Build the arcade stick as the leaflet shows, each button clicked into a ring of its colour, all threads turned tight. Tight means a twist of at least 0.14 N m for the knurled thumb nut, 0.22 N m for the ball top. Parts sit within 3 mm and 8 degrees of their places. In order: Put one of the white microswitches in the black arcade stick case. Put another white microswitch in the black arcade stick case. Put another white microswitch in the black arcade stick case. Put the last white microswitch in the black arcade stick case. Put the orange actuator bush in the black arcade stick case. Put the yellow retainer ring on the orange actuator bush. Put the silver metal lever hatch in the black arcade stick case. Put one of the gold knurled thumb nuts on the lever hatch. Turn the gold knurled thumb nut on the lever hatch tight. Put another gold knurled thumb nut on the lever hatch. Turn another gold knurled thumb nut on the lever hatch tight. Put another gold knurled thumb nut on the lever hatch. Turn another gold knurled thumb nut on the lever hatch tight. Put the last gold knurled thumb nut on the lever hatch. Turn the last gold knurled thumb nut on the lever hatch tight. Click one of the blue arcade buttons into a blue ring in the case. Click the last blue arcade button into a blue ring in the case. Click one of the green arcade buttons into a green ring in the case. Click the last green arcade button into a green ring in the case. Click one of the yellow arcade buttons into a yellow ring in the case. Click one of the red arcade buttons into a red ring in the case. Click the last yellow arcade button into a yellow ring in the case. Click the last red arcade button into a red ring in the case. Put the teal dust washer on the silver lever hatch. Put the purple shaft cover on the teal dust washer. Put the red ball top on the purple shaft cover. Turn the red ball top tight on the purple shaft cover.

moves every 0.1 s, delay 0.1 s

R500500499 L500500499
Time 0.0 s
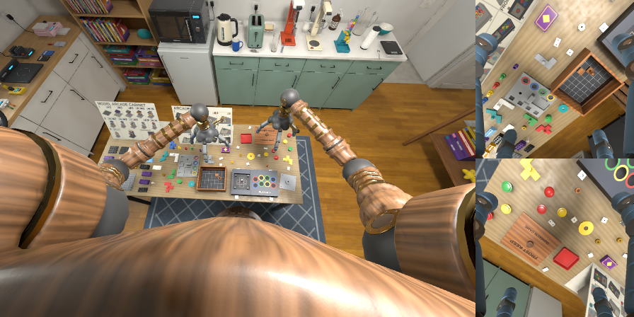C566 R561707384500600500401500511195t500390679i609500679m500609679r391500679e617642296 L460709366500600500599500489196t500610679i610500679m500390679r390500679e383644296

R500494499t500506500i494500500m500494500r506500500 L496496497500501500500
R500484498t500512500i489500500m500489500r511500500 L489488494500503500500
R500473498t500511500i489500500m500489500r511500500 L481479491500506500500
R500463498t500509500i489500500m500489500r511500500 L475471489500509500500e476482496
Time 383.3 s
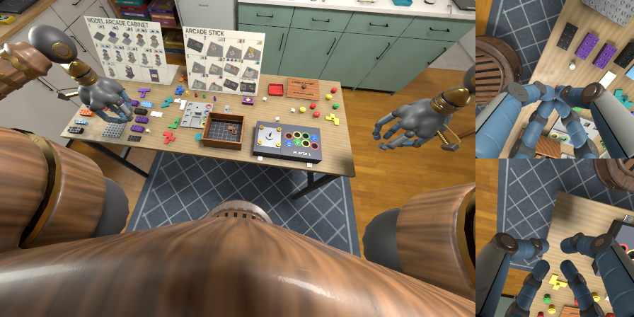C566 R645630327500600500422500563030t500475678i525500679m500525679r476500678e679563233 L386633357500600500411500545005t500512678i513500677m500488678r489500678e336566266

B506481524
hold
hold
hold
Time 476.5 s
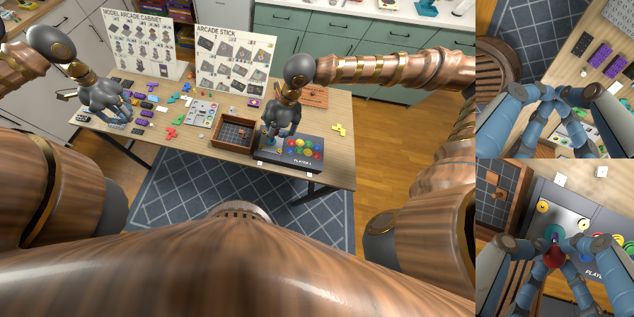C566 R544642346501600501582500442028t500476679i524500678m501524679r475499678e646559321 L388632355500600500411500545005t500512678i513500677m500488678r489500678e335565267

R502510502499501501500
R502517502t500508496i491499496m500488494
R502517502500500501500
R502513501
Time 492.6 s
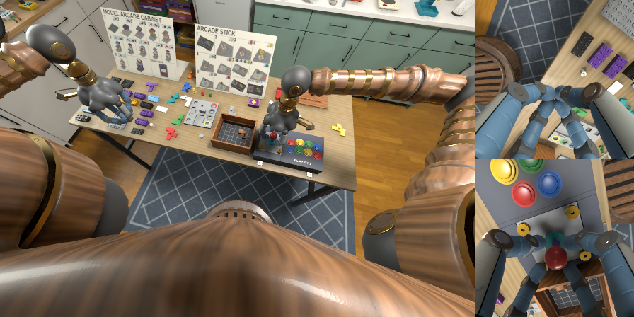C566 R545651347500600500407500463044t500468679i532500679m500532679r468500679e646568321 L388632355500600500411500545005t500512678i513500677m500488678r489500678e335565267

R501502501500453500500
R501502500500453500500e494486507
R501502501500453500500
R501501501500453500500
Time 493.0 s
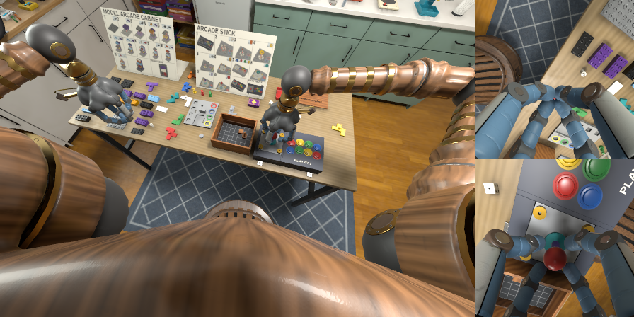C566 R545650346500600501454501411044t500468679i532500679m500532679r468500679e646562321 L388632355500600500411500545005t500512678i513500677m500488678r489500678e335565267

R502501501500453500500e494487506
R502502501500453500500
R501502501500452500500
R501502501499452501500
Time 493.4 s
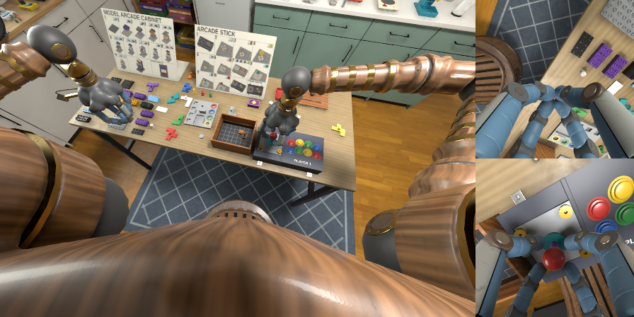C566 R545651347500600501524501403044t500468679i532500679m500532679r468500679e645560322 L388633355500600500411500545005t500512678i513500677m500488678r489500678e335565267

R501501501499453501500e495488505
R501501501500453500500
R501501501500453500500t500502500i499500500m500499500r502500500
R501502501500468500500t500506500i493500500m500494500r506500500
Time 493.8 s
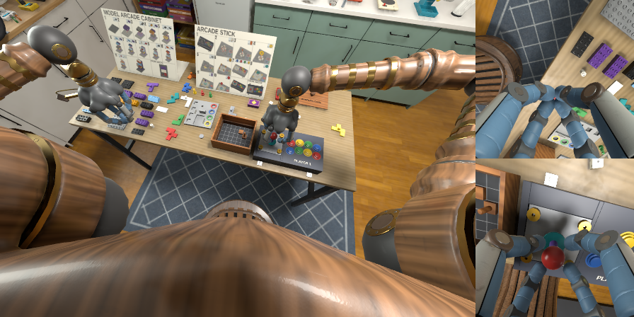C566 R545651347500600500582500443044t500468679i532500679m500532679r468500679e645557323 L388633355500600500411500545005t500512678i513500677m500488678r489500678e336565267

Rm500490500
Rt500506500i495500500m500495500r506500500
Rt500505500i495500500m500495500r501500499
Rt500503498i497500498m500497498r506500497
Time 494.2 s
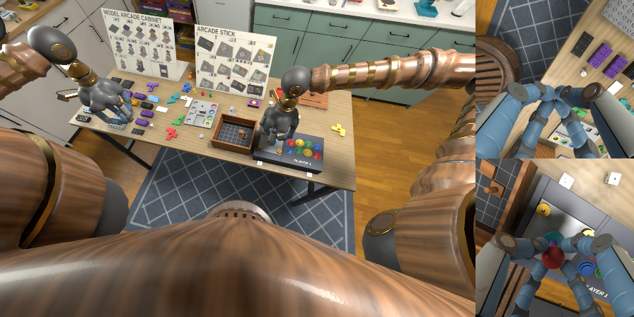C566 R545651347500600500588500452031t500474680i525500679m500525679r472500680e644556323 L388633355500600500411500545005t500512678i513500677m500488678r489500678e336565267

Rt500505496i493500496m500493496r510500495
Rt500507496i491500495m500491495r513500494
R502501501500504500500i492500496
R502501501500510500500t500508496i492500496m499491495r513500494
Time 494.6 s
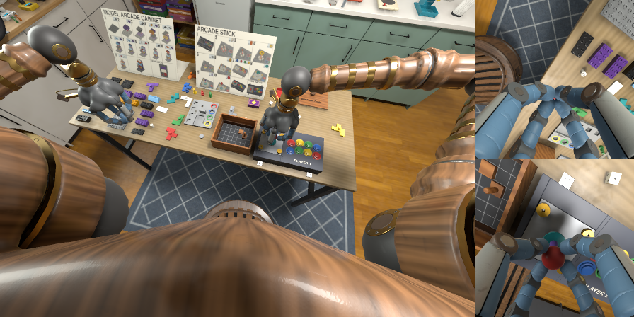C566 R545651346500600500586500449029t500475679i523500678m501523678r473500679e645557322 L388633355500600500411500545005t500512678i513500677m500488678r489500678e336565267

R502501501500523500500t500509496i491500496m499490495r514499494e496499504
R502501501500538500500t500510495i489500494m499488494r516499492
R502501501500546500500e496503504
R502501501500548500500
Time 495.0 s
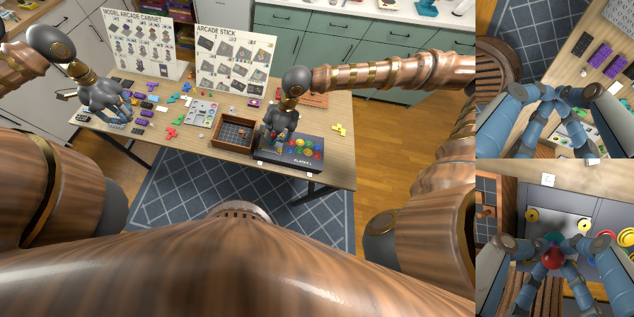C566 R545651346500600500552500414028t500475678i523500677m501523678r474501679e645558322 L388632355500600500411500545005t500512678i513500677m500488678r489500678e336565267

R501501502500548500500i489500495
R501501502500548500500m498488494e495504505
R502501502500548500500
R502501502500548500500
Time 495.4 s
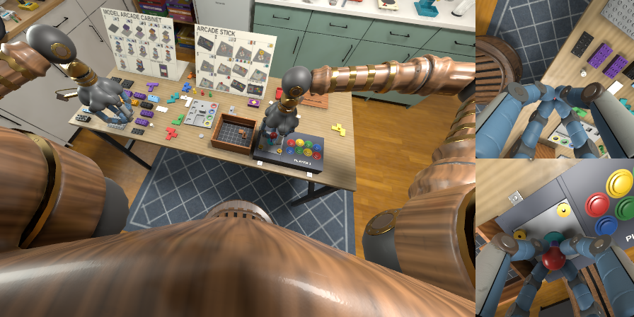C566 R545651346500600500491500400028t500476678i523501678m501524678r474501679e646561322 L388632355500600500411500545005t500512678i513500677m500488678r489500678e335565267

R502501502500548500500e495507504
R502501502500547500500
R502501503500547499500e494505506
R502501503500548499500
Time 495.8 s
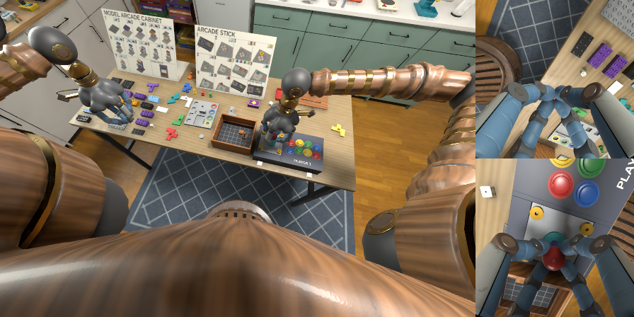C566 R545652346500600500422500437028t500476678i523501678m501524678r474501679e646567321 L388633355500600500411500545005t500512678i513500677m500488678r489500678e336565267

R502501503500548500500t500508496r515497493e496505504
R502501503500548500500
R502501503500548500500
R503501503501548500500m496486493r515496493
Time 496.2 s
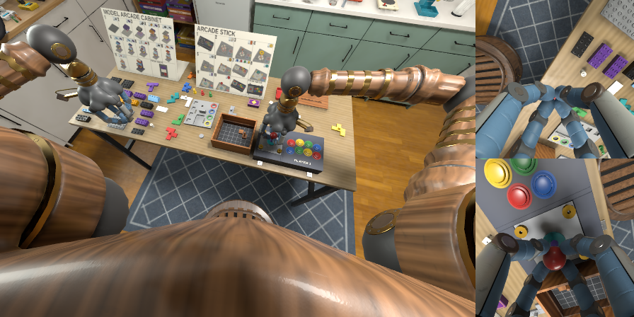C566 R544651346500600500400500496028t500476678i523501678m502524678r475501679e646569321 L388632355500600500411500545005t500512678i513500677m500488678r489500678e336565267

R503501503501548499500e496508504
R503501503500548499500
R503501503500548500500e494508504
R503501503500548500500
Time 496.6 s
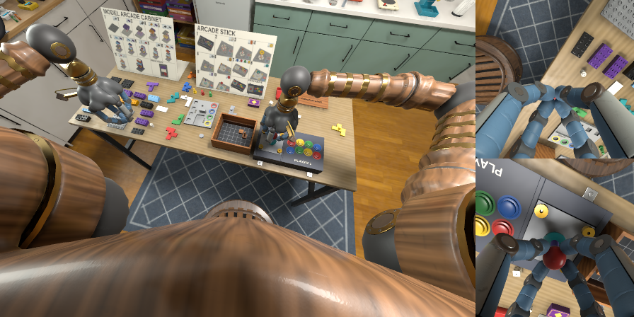C566 R544651346500600500428500570028t500476678i524500678m502523678r475501679e647576319 L388632355500600500411500545005t500512678i513500677m500488678r489500678e336565267

R504501502500548500500
R504501502500548500500e494509503
R504501502500548499500t500509495m495488494r514497493e495507504
R503501502500547499500e494510504
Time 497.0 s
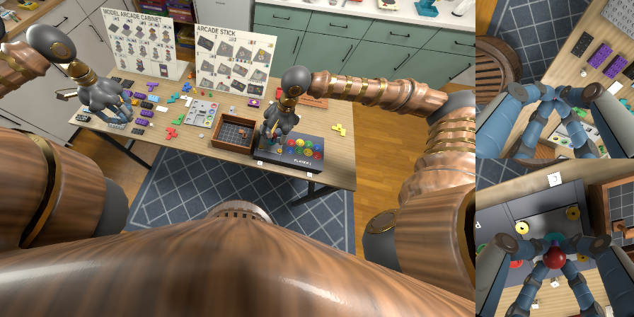C566 R544651346500600500492500600028t500475678i524500678m502523678r475500679e647582318 L388632355500600500411500545005t500512678i513500677m500488678r489500678e336565267

R504501501500547499500
R504501501500548500500e494512502
R503501501500548500500e494512502
R503501501500548499500
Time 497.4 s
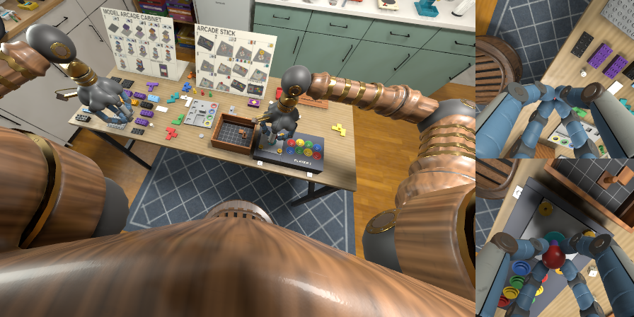C566 R545651346500600500560501580028t500475678i524500678m501523678r475500679e646588316 L388632355500600500411500545005t500512678i513500677m500488678r489500678e336565267

R503501501500548499500e493513503
R503501500500548500500
R503501500500549500500e492513502
R502501500500537500500
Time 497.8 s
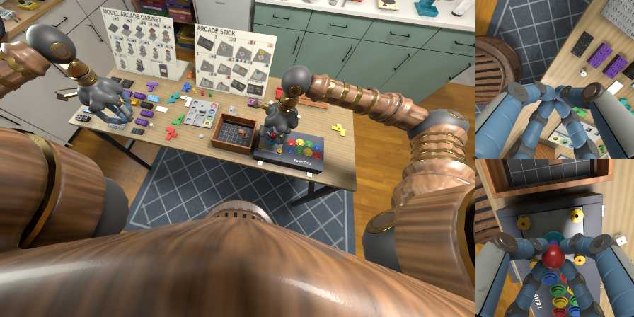C566 R545651346499600500596501529028t500475678i523499678m501522678r475499679e645594315 L388632355500600500411500545005t500512678i513500677m500488678r489500678e336565267

R502501501500517500500
hold
hold
R502501501500498499500t500508496i492501496m497493496r511499495
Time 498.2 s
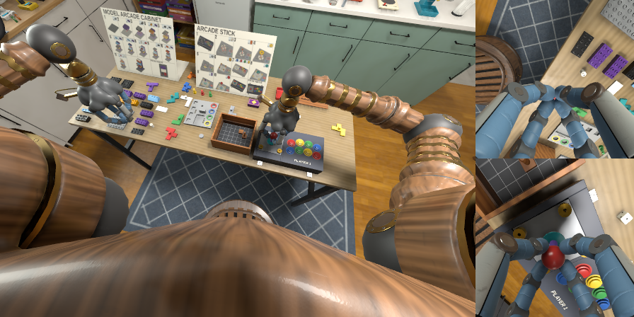C566 R545651347499600500600501505028t500475678i523500678m500522678r474499679e645597314 L388632355500600500411500545005t500512678i513500677m500488678r489500678e336565267

Rt500502499i498500499m499498499r503500499
R502501500500497500500t500499500i501500500m500501500r499500500
Rt500499500i502500500m500501500r499500500
R502502501500497500500t500498500i502500500m500502500r498500500
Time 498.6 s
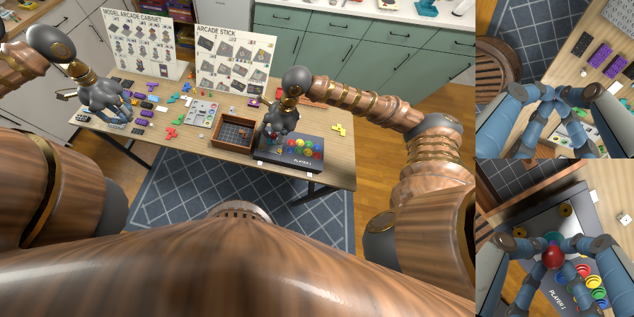C566 R545651346500600500600500508032t500473679i525500678m500524678r473499679e645597314 L388632355500600500411500545005t500512678i513500677m500488678r489500678e336565267

R501502501499497500500t500498500i502500500m500503500r498500500
R501502501499495500500t500496500i504500500m500504500r496500500
R501501501500489500500i503500500
R501501501500474500500i504500500m500504500r497501499e497487509
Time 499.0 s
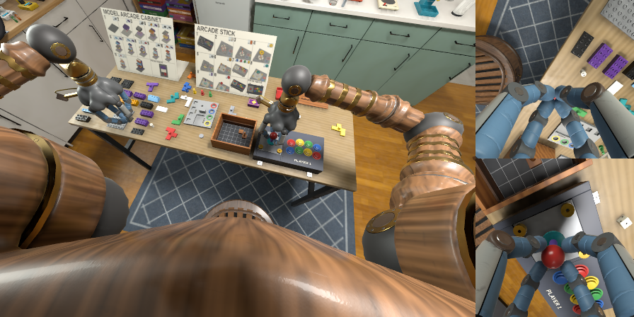C566 R545651347500600500598500518039t500469679i528500678m500527678r469499679e644596315 L388632355500600500411500545005t500512678i513500677m500488678r489500678e335565267

R501502501500460500500m500504501r499501500
R501502501500454500500e499481510
R501502500500453501500i502500501
R501501501500453500500e497481510
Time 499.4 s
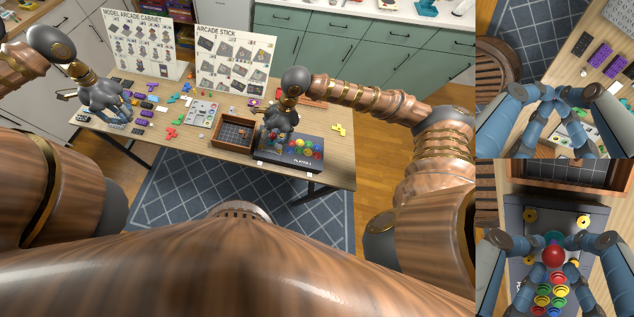C566 R545651347500600500574500568043t500468679i531500678m500530678r468500679e645591316 L388632355500600500411500545005t500512678i513500677m500488678r489500678e335565267

R501501501500453500500
R501501501499452500500m500501500
R501502501499452500500e496482510
R502502501500453500500
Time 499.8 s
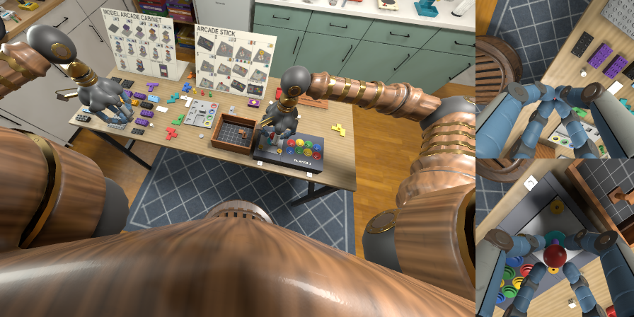C566 R545651347501600500501500600044t500468679i532500679m500531679r468500679e646582318 L388632355500600500411500545005t500512678i513500677m500488678r489500678e335565267

R501502501500453500500
R501501501500452500500e495482509
R501501501499452500500
R501501501499453500500
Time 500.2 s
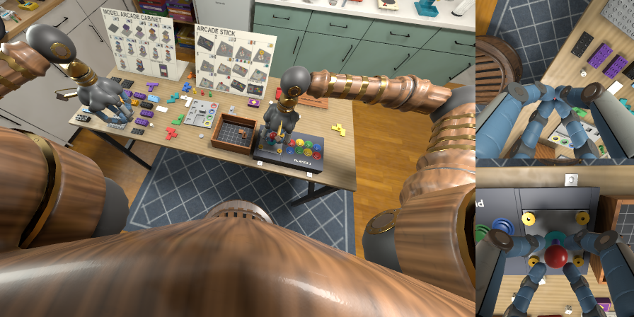C566 R545651347501600500442500581044t500468679i532500679m500531679r468500679e646578319 L388632355500600500411500545005t500512678i513500677m500488678r489500678e335565267

R501502501500453501500e494487507
R502502501500453501500
R502502500500453500500
R501502501500452500500e494484508
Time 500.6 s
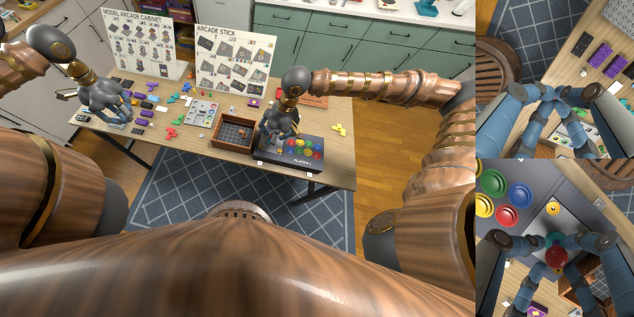C566 R545651346500600500403500523044t500468679i532500679m500531679r468500679e647572320 L388632355500600500411500545005t500512678i513500677m500488678r489500678e335565267

R501501501500452500500
R501501501500453500500
R501502501500453500500
R502502501500453500500e494485507
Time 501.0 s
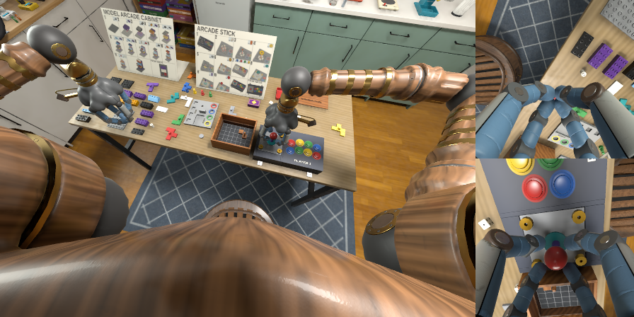C566 R545651347500600501416501445044t500468679i532500679m500531679r468500679e646567321 L388632355500600500411500545005t500512678i513500677m500488678r489500678e335565267

R502502501500452500500
R501501501500452500500
R501501501500453500500
R501502501500453500500e493486507
